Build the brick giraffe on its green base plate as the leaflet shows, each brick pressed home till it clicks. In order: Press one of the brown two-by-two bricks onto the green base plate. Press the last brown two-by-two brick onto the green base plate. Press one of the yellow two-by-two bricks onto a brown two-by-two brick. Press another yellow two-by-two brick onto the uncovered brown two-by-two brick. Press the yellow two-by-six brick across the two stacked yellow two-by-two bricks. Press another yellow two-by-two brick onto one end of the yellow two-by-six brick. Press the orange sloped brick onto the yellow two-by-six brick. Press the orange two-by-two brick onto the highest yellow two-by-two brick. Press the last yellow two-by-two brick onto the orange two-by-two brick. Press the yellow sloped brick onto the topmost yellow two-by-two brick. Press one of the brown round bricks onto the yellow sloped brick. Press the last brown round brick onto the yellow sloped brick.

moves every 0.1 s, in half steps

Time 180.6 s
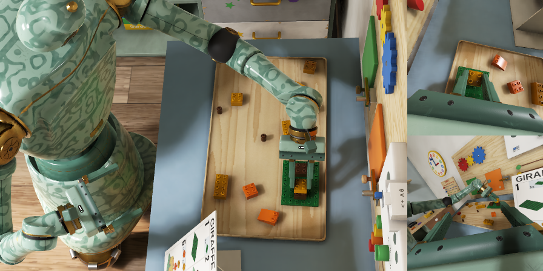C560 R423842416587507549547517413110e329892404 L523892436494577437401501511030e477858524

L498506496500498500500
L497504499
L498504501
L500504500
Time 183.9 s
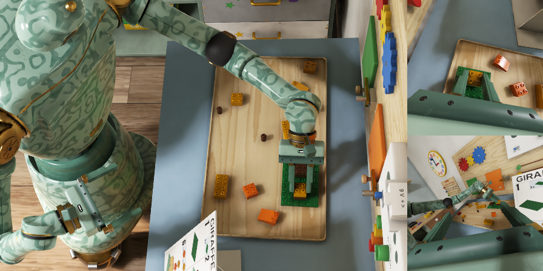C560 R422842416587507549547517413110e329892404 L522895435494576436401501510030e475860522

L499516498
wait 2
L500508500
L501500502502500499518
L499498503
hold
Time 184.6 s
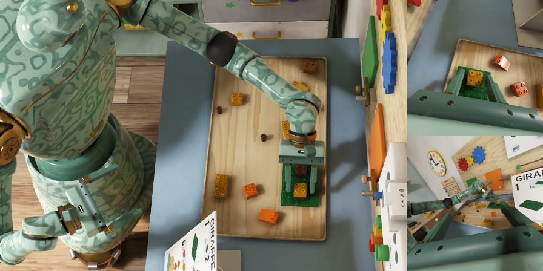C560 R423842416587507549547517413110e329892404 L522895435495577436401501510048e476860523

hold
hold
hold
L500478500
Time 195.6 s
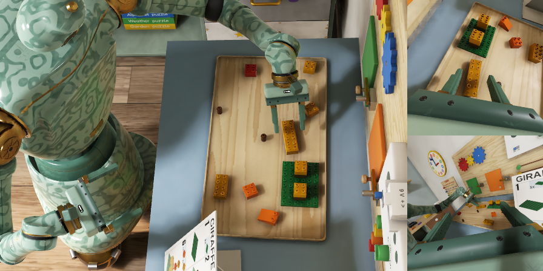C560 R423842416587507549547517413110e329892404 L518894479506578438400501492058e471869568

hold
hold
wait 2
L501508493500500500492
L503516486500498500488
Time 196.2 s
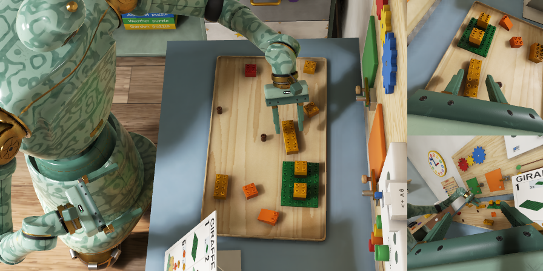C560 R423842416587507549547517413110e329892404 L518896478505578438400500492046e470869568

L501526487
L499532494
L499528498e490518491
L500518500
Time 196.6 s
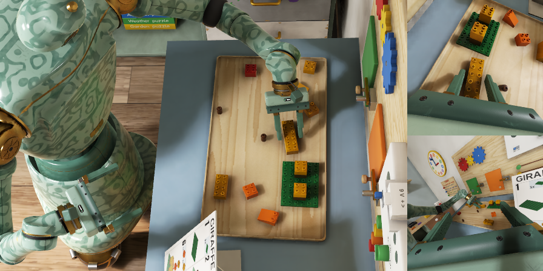C560 R423842416587507549547517413110e329892404 L519901477506578438400500491046e469872566

L499508498
L500502500
hold
L499498503499500498460
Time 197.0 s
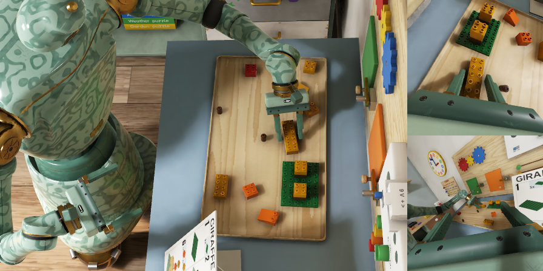C560 R423842416587507549547517413110e329892404 L519902477506578438400501491046e468873565

L498500501500500500460
L500500500500500500460
hold
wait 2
L498482501
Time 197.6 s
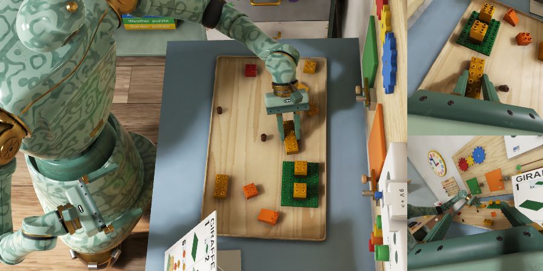C560 R423842416587507549547517413110e329892404 L519902477506578437400501491031e468873565

L499462498
L501440487502504499500
L500432470500508500500
L500438445500512500500
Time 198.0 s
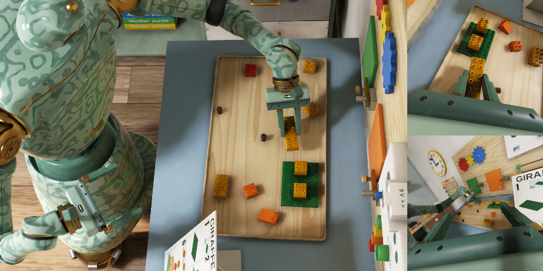C560 R423842416587507549547517413110e329892404 L519892474505578438400501494031e472868563

L501452426500514500500
L502472414500514500500
L503488411499514498500
L501500421499514498500
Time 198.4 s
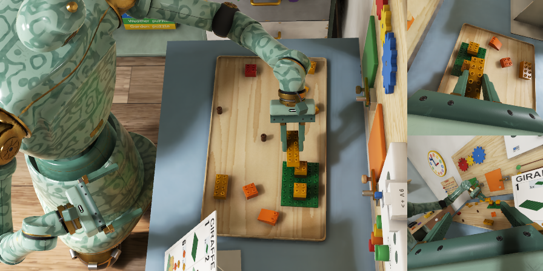C560 R423842416587507548547517413110e329892404 L519885457498578438400501504031e478863547

L499506437499510498500
L500508459499506498500
L500506476500504500500
hold
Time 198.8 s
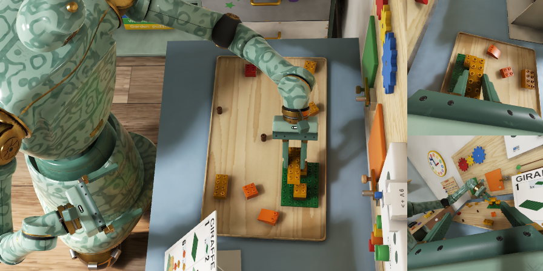C560 R423842416587507549547517413110e329892404 L519887447495578438401501510031e479861537

hold
hold
hold
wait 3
L505502491
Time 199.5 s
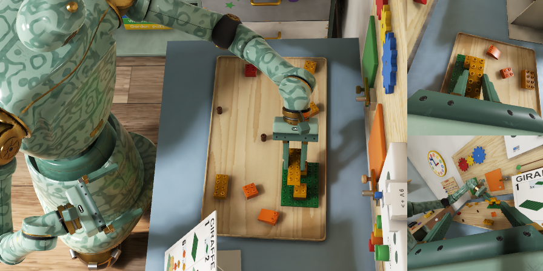C560 R423842416587507549547517413110e329892404 L519887447494578438401501510031e479861537

L513502484
L515502480
L514502483499498498500
L510504487
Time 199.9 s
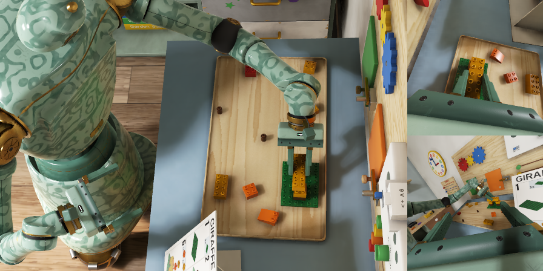C560 R423842416587507549547517413110e329892404 L522888443495578438400501510031e479859532

L505504491
L503506497
hold
L500504500
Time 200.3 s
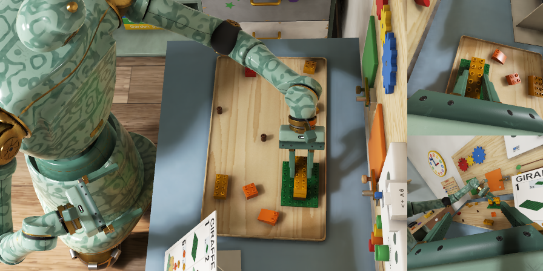C560 R423842416587507549547517413110e329892404 L523889442495578438400501509031e478859531

L498504501
L498506501e496508495
L498504501
L500510500
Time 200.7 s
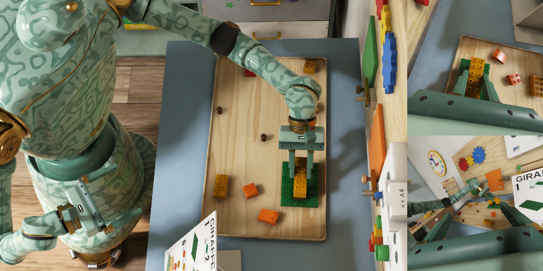C560 R423842416587507549547517413110e329892404 L523890442495578437400501509031e478860530

L499514498
L499522498
L498526496
L498528496
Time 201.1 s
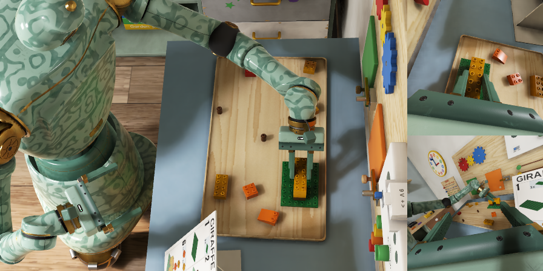C560 R422842416587507549547517413110e329892404 L523891442495577437400502509031e477860530

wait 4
L499512498
L498502501503500501517
L499500503
hold
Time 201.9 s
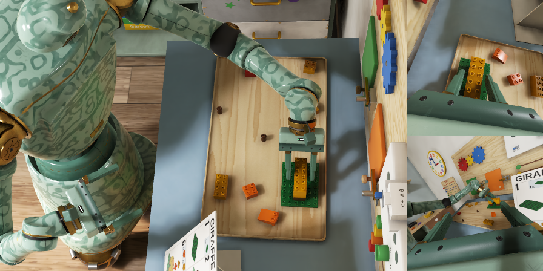C560 R423843415587507548547517413110e329892404 L523891442495578437400501510048e478860530

hold
hold
hold
hold
L500480500
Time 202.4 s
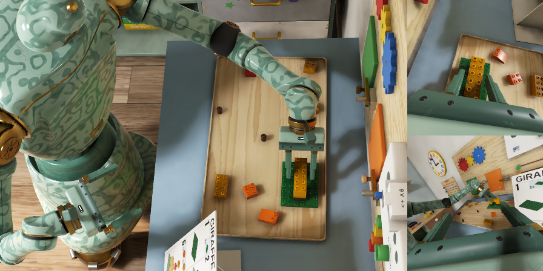C560 R423842416587507549547517413110e329892404 L523891442495578438400501509048e478860530

L500464504500500500503
L505460533500498500500
L510470563500494500500
L516486587500484500500
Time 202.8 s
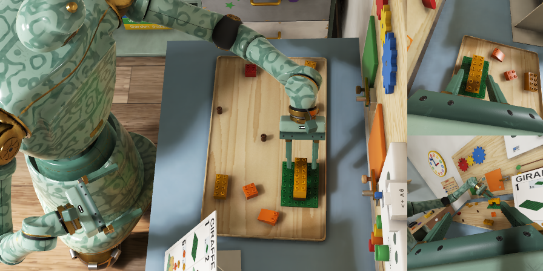C560 R423842416587507549547517413110e329892404 L524884449497578438400501507051e480858537

L517500595498476501504e490528587
L517510600498472501500e481532587
L517514601498470501500e476528586
L517516600500470500500e475522585
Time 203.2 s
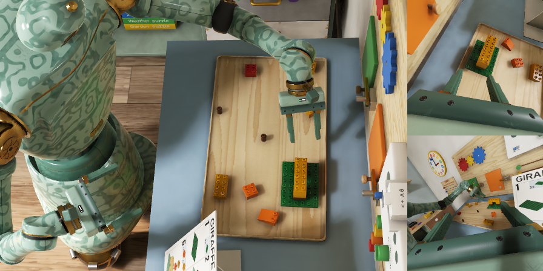C560 R423842416587507549547517413110e329892404 L528885469509577437401501488055e476864555

L519520599500470500503
L519522599500468500500
L517522595498470501500
L514522583498474501500
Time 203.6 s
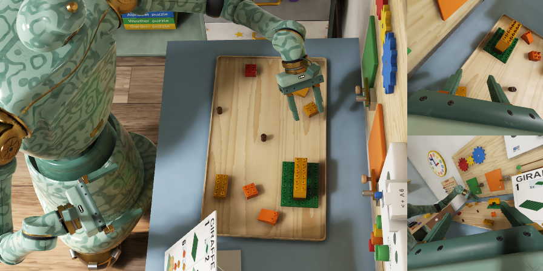C560 R423842416587507549547517413110e329892404 L532890489522577440406501466058e470867572

L511520567500478500500
L509514546500484500500
L506510528500492500500
hold
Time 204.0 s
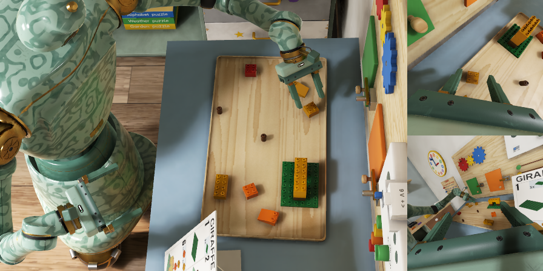C560 R423842416587507549547517413110e329892404 L534893500529577443410501455058e466868579

L500502504
hold
hold
L500498500500498500500
hold
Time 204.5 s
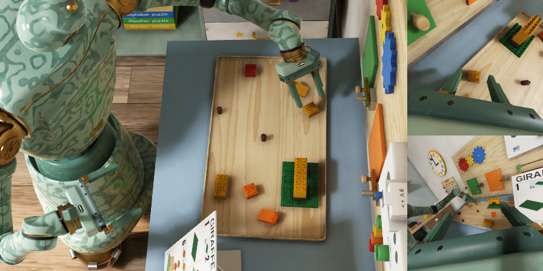C560 R423842416587507549547517413110e329892404 L534893500530577443411501455058e466868580

hold
hold
L500504496500500500495
L502510490500498500488
L506520489e498516481
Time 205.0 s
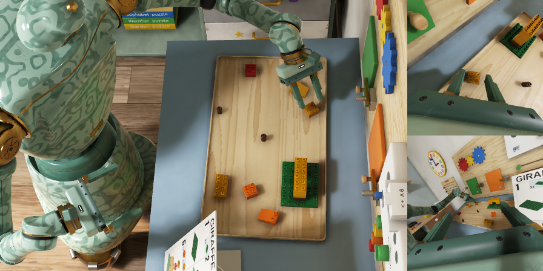C560 R423842416587507549547517413110e329892404 L535895499530577443411501454046e466869579

L504526489500498500500
L502528495
L499524498500498500500
L500516500
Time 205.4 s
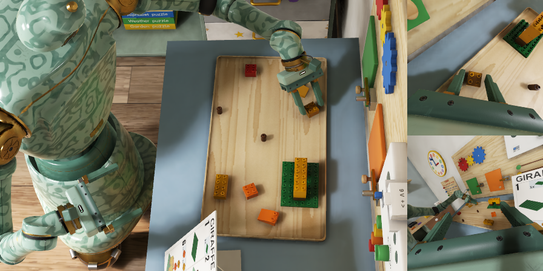C560 R423842416587507549547517413110e329892404 L535900498530577444412500453046e465872576

L500510500
hold
hold
L500500500500500500460
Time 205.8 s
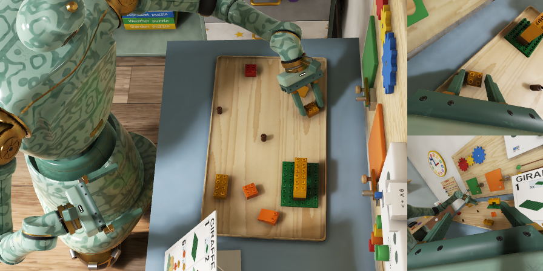C560 R423842416587507549547517413110e329892404 L535901498530577444412501453046e464872576

L500500500500500500460
L500498500500500500466
L498498501
hold
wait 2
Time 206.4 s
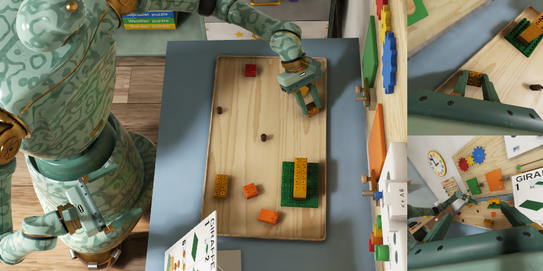C560 R423842416587507549547517413110e329892404 L535901498530577444412501453030e464872576

L500480500
L500456496
L496434480500506500500
L491424458500512500500
